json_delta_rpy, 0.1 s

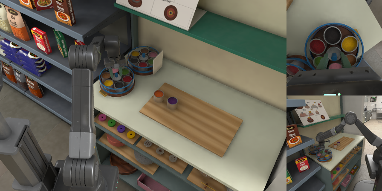R 65 647 76, 0 0 -100, -91 -41 0, 40. Base. Camera 361 -458 1200, -8 65 -75, 99 12 0

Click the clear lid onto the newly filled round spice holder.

{"arm": {"position": {"x": 0.3, "y": -0.8, "z": 9.4}}}
